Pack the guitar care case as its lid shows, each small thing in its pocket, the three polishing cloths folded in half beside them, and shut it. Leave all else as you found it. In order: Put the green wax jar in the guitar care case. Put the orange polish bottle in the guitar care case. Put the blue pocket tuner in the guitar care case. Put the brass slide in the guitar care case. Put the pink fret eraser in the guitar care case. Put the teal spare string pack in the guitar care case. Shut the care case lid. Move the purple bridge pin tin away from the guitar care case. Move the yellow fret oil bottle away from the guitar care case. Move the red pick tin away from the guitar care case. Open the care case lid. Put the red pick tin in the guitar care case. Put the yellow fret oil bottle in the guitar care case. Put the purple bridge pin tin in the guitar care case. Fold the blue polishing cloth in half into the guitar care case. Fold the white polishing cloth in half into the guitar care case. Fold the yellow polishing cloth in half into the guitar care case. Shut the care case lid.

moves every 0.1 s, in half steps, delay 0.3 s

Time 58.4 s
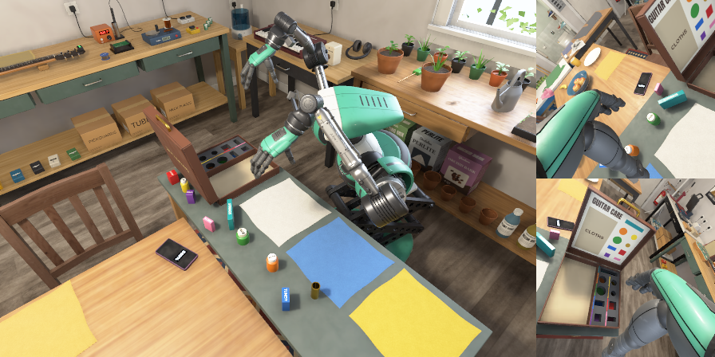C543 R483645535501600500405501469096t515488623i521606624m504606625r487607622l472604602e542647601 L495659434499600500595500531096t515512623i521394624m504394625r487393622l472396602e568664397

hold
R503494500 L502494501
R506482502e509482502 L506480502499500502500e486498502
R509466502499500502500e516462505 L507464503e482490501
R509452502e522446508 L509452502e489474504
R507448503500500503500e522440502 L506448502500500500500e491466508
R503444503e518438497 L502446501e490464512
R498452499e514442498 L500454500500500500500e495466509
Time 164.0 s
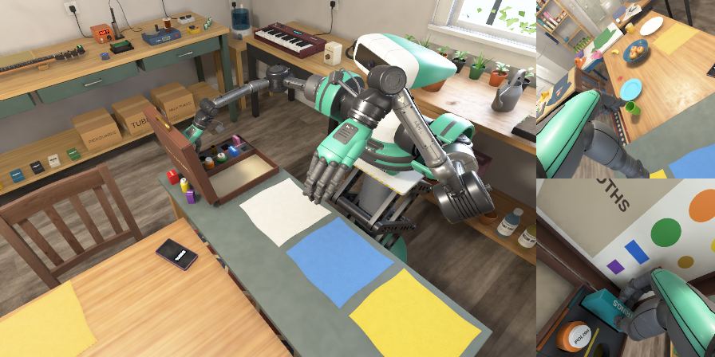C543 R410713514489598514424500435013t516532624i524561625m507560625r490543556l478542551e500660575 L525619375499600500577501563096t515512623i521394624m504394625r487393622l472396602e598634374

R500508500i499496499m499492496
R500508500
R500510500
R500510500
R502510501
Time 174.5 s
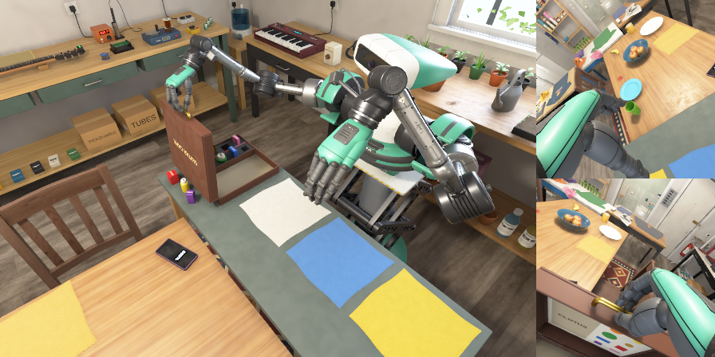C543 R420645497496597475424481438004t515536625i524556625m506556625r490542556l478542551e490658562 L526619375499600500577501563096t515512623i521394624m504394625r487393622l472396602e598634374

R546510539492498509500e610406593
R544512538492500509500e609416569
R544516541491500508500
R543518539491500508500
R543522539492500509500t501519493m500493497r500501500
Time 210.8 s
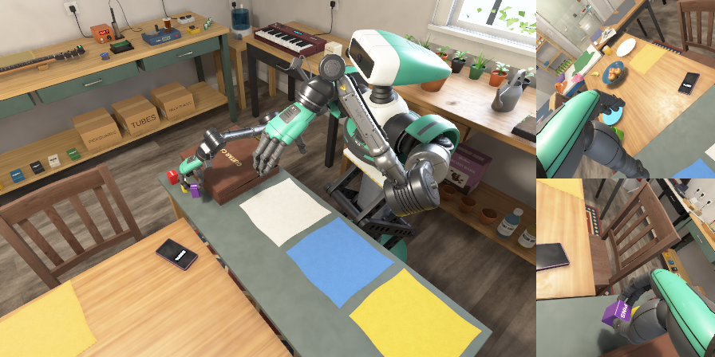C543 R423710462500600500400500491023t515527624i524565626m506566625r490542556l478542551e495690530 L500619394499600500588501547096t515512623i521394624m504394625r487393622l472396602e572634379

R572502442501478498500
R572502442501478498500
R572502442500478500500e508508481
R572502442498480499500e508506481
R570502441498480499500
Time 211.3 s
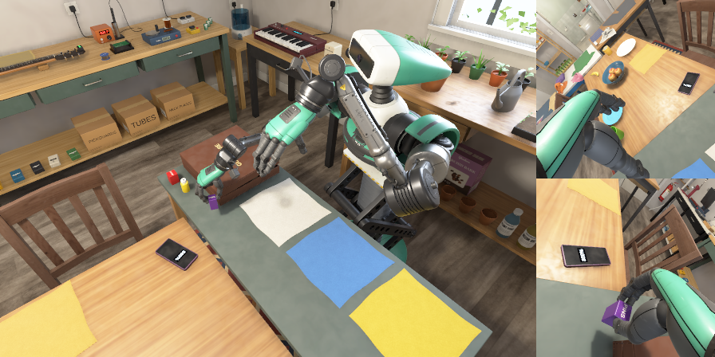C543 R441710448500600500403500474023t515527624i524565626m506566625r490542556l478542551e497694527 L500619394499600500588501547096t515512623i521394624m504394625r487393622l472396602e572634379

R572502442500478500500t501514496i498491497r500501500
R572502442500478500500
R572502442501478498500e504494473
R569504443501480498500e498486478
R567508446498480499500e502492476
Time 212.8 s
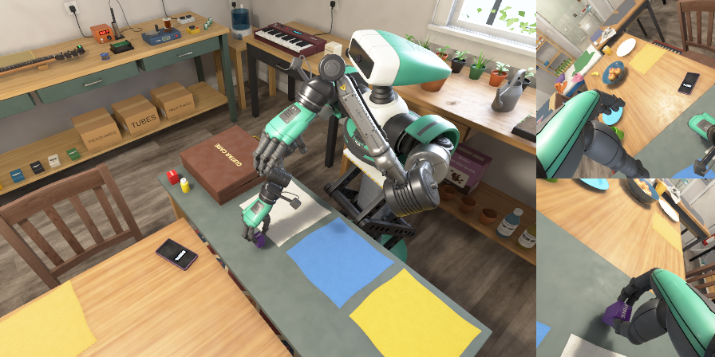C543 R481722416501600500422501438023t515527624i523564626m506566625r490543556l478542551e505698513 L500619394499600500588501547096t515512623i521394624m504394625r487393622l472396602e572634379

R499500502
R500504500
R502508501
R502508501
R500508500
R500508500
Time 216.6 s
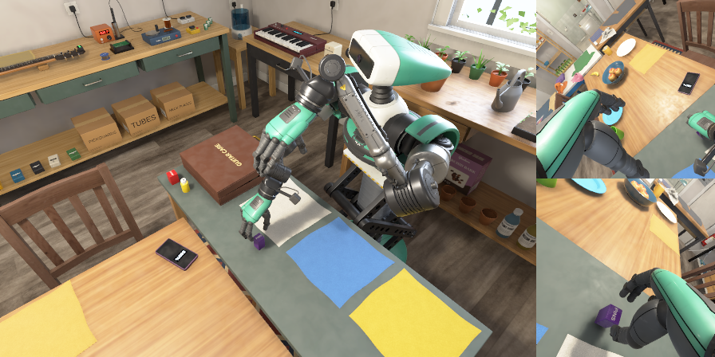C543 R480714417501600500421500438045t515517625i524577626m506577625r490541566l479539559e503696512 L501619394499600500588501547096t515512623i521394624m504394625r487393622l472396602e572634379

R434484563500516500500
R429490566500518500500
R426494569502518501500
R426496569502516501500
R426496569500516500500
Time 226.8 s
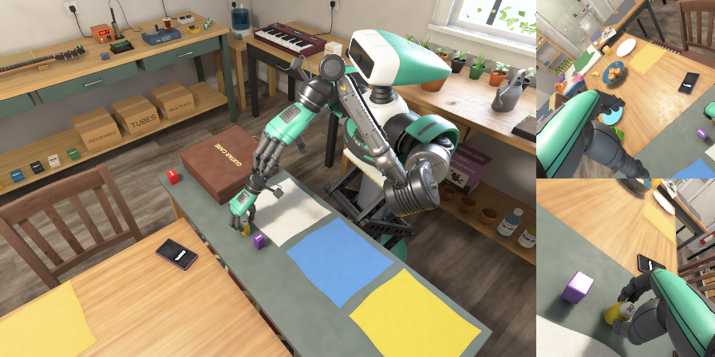C543 R468726431500600500422500437024t515526624i523565625m506565625r490543556l478541551e502700528 L501619394499600500588501547096t515512623i521394624m504394625r487393622l472396602e572634379

hold
hold
hold
Rt501510498i500496499m500496499
Rt500503500i500499500m500499500
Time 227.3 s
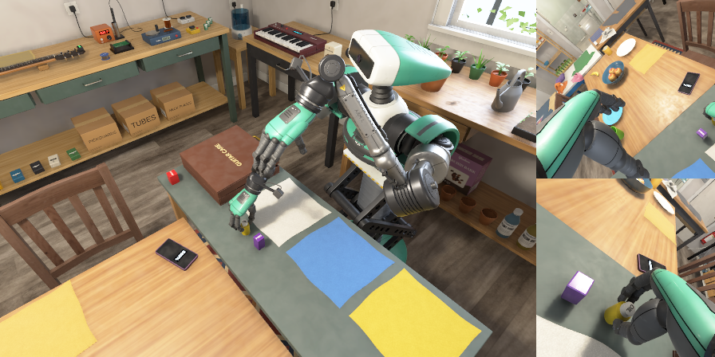C543 R468726431500600500422500437024t515526624i523565625m506565625r490543556l478541551e502700528 L501619394499600500588501547096t515512623i521394624m504394625r487393622l472396602e572634379

Rt500499500i500501500m500501500
Rt500499500m500501500
Rt500498500i500502500m500502500
Rt500498500i500502500m500502500
Rt500495500i500506500m500506500r500499501l500499501
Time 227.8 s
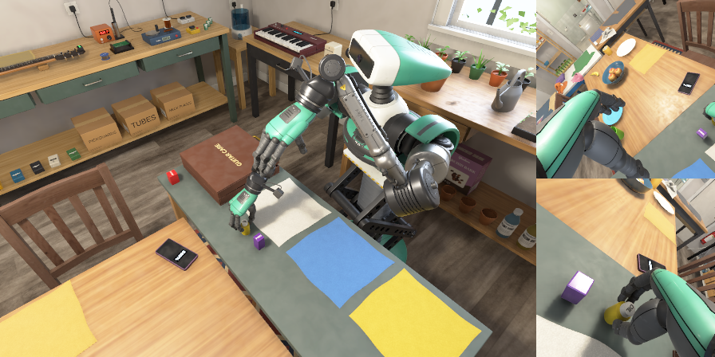C543 R468726431500600500422500437028t515524625i524567625m506567625r490543556l478541551e502700528 L501619394499600500588501547096t515512623i521394624m504394625r487393622l472396602e572634379

Rt500491500i500511500m500510500r500499502l501498503
Rr500498506l501498505
Rr500499504
Rt500499500
Rr500500502l500501503
hold
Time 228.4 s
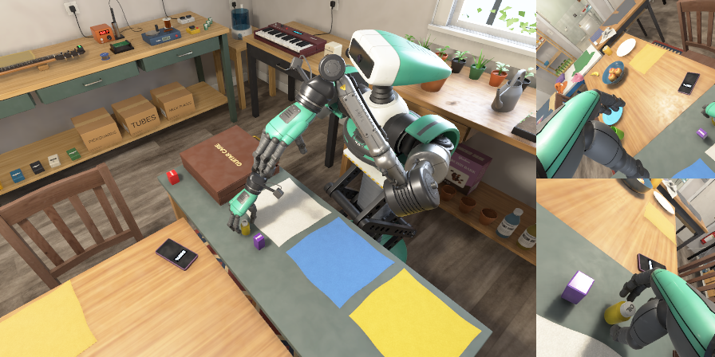C543 R468726432500600500422500437047t515515625i524578625m506578626r490541561l479539555e502700528 L500619394499600500588501547096t515512623i521394624m504394625r487393622l472396602e572634379

Rr500500502l500500503
Rr500500502
Rr500500502
Rr500500502
hold
R500492500r500499501
R502482501
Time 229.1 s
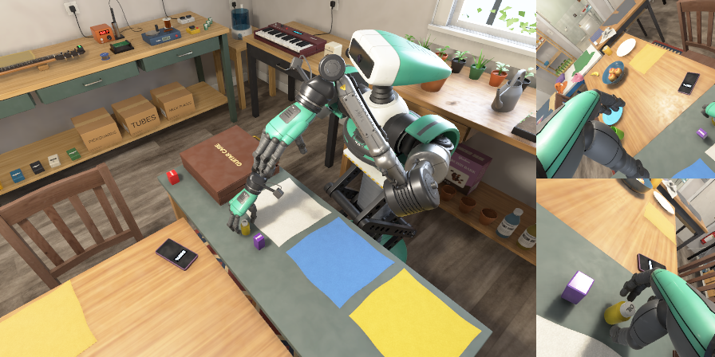C543 R468726431500600500422500437048t515515625i524578625m506578626r490541565l478539559e502700528 L500619394499600500588501547096t515512623i521394624m504394625r487393622l472396602e572634379

R502464501
R497448503
R492436507
R487432513
R474442526503498503500
R457458537505500504500t500498500i500502500m500503500
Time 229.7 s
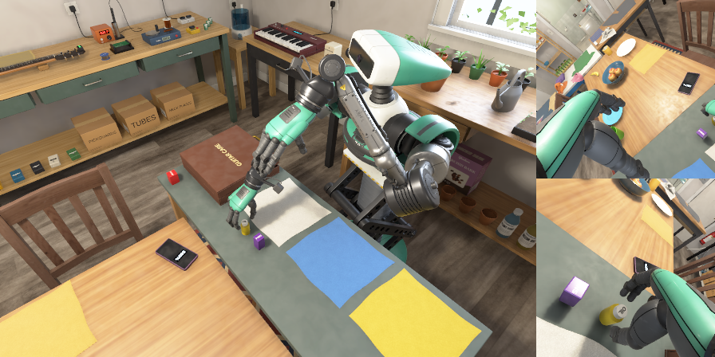C543 R468718432500600500422500437048t515515625i524578625m506578626r490540566l479539559e500697526 L500619394499600500588501547096t515512623i521394624m504394625r487393622l472396602e572634379

R444476547505500504500t500497500i500503500
R436488554506500505500
R431494560506500505500
R430496562506500505500e489482540
R430496562508500506500e488480537
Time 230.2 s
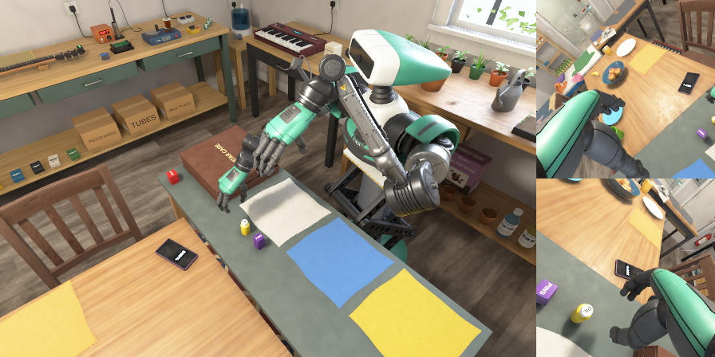C543 R457706441497600503422500437052t515514625i524580625m506581626r490540566l479539559e496692531 L500619394499600500588501547096t515512623i521394624m504394625r487393622l472396602e572634379

R430496562508502506500e491482534
R430498562506502505500
R431498560506500505500
R431498560508500506500
R431496560508500506500
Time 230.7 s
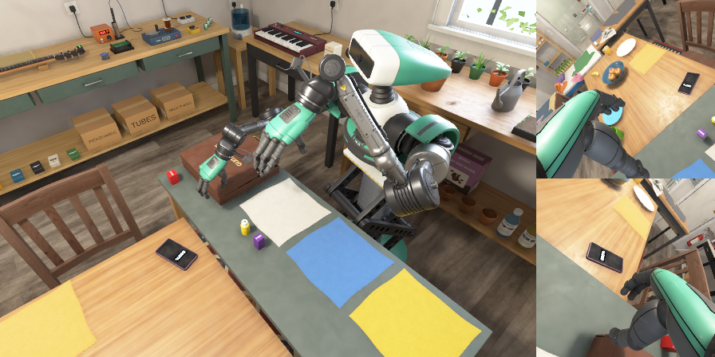C543 R440705456493599509422500437053t515513625i524581625m506581626r490540566l479539559e493688539 L500619394499600500588501547096t515512623i521394624m504394625r487393622l472396602e572634379

R430496562506500505500
R430496562506500505500
R430498562507502508500
R430498559507502508500
R431500560506500505500
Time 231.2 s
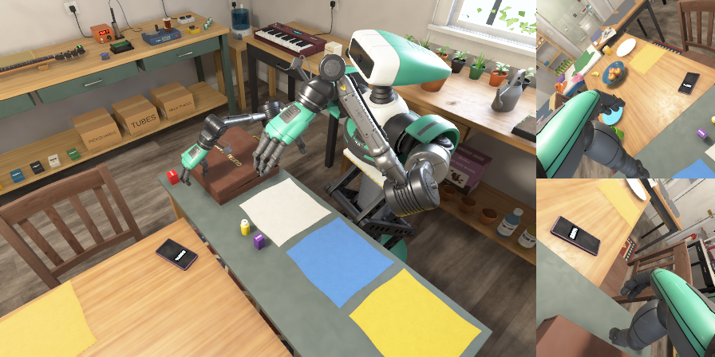C543 R418705474488598516422501437053t515513625i524581625m506581626r490540566l479539559e491683546 L501619394499600500588501547096t515512623i521394624m504394625r487393622l472396602e572634379

R432502559506500505500
R435512555506500505500
R442520551505500507500
R452526541
R466528529
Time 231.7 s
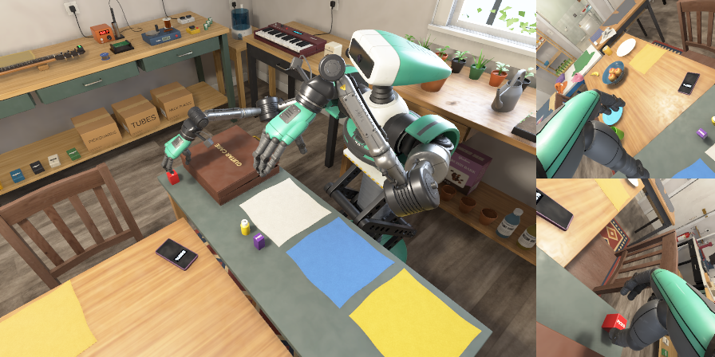C543 R399705491483596522422501438053t515513625i524581625m506581626r490540566l479539559e489678545 L500619394499600500588501547096t515512623i521394624m504394625r487393622l472396602e572634379

R478522518502500501500
R488516511
R495506503
hold
hold
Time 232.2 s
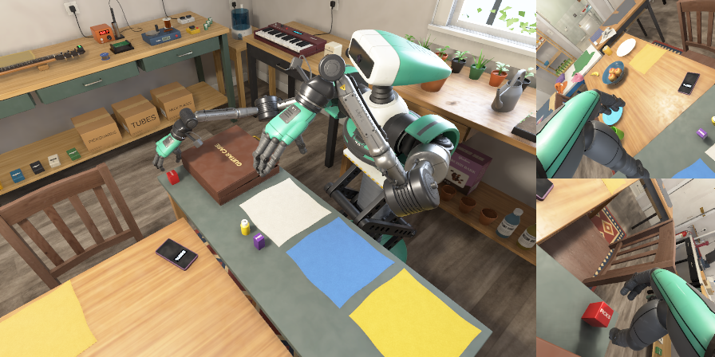C543 R389711499482595524422500438053t515513625i524581625m506581626r490540566l479539559e489677543 L500619394499600500588501547096t515512623i521394624m504394625r487393622l472396602e572634379

hold
R502506501
R500512503
R499524502
R499534502500502500500
R502538501
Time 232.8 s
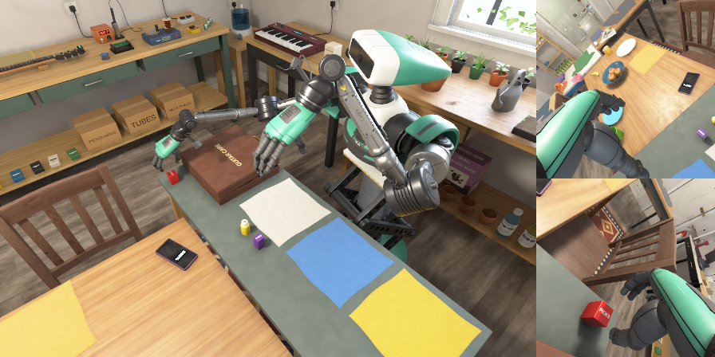C543 R388713500481595524421500438053t515513625i524581625m506581626r490540566l479539559e489677543 L500619394499600500588501547096t515512623i521394624m504394625r487393622l472396602e572634379

R500536500
R500534500
R500530500
R502520501
R500512500
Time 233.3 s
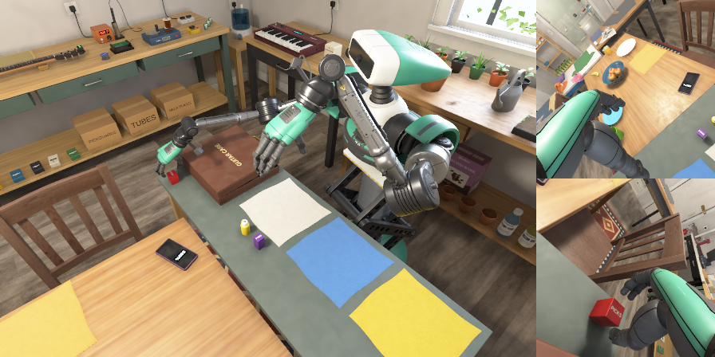C543 R388722500481595524421500439053t515513625i524581625m506581626r490540566l479539559e490680542 L500619394499600500588501547096t515512623i521394624m504394625r487393622l472396602e572634379

hold
hold
hold
R502500501t500506500i500495500m500495500
hold
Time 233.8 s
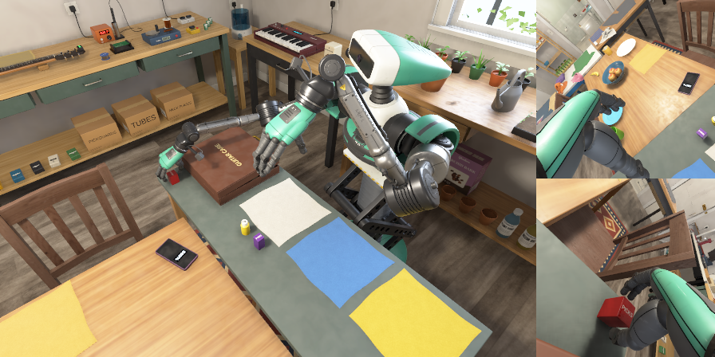C543 R388726500481595524421500439053t515513625i524581625m506581626r490540566l479539559e490681542 L500619394499600500588501547096t515512623i521394624m504394625r487393622l472396602e572634379

Ri500495500m500495500
R500498500t500505500i500495500m500495500
Ri500495500m500495500
Rt500504500i500495500m500495500
Rt500505500i500495500m500494500
Rt500505500i500495500m500494500
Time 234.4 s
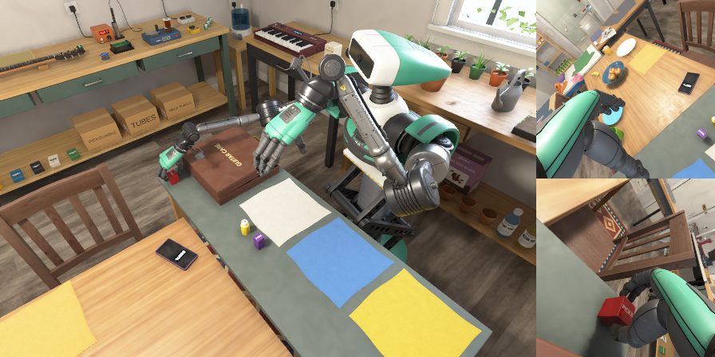C543 R388726500481595524421500439039t515520625i524574625m506574626r490540566l479539559e490681542 L500619394499600500588501547096t515512623i521394624m504394625r487393622l472396602e572634379

Rt500502499i500499499m500499499
Rt501508498i499497499m500497498r500501499l500500499
Rt501513497i499496499m500495498r500500497l501500497
Rt501514497i499494499m500494498
Rm500493498r500500497
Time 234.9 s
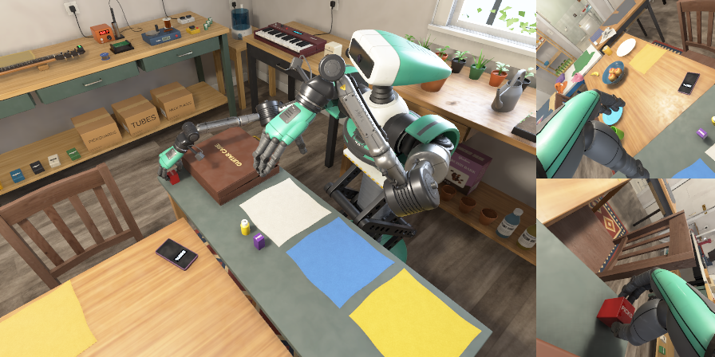C543 R388726500481595524421500439033t515521625i524570625m506570626r490540566l479539559e490681542 L500619394499600500588501547096t515512623i521394624m504394625r487393622l472396602e572634379

Ri499493499r500500497l501500498
Rl500500498
Rr500500497l500500498
Rl500500498
Rr500501497l500501498
hold
